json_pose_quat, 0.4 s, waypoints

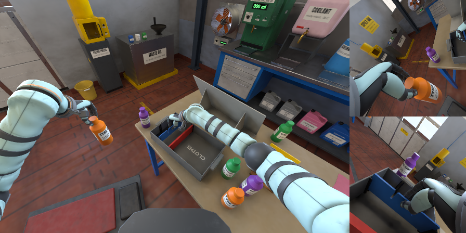R 555 19 924, -4 17 -98, 69 72 10, 0, tips 13 33 103, 18 43 105, 4 43 105. L 420 311 1132, 0 0 -100, -100 -9 0, 21, tips 12 -23 105, 17 -58 105, 4 -55 105. Base. Head 0 45. Camera 87 2 1503, 69 0 -72, 0 -100 0
{"right": {"position": [0.555, 0.019, 0.924], "rotation": [0.049, -0.369, -0.925, -0.073], "gripper": 0.000, "thumb": [0.013, 0.033, 0.103], "index": [0.018, 0.043, 0.105], "middle": [0.004, 0.043, 0.105]}, "left": {"position": [0.420, 0.311, 1.132], "rotation": [0.000, -0.739, 0.674, 0.001], "gripper": 0.021, "thumb": [0.012, -0.023, 0.105], "index": [0.017, -0.058, 0.105], "middle": [0.004, -0.055, 0.105]}, "base": [0.000, 0.000, 0.000], "head": [0.001, 0.785]}

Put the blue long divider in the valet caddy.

{"right": {"position": [0.555, 0.019, 0.914], "thumb": [0.018, 0.065, 0.084], "index": [0.016, 0.019, 0.089], "middle": [0.004, 0.031, 0.098]}, "left": {"position": [0.420, 0.311, 1.133], "rotation": [0.001, -0.739, 0.674, 0.001], "gripper": 0.006, "thumb": [0.014, -0.044, 0.098], "index": [0.016, -0.041, 0.099], "middle": [0.004, -0.051, 0.103]}}
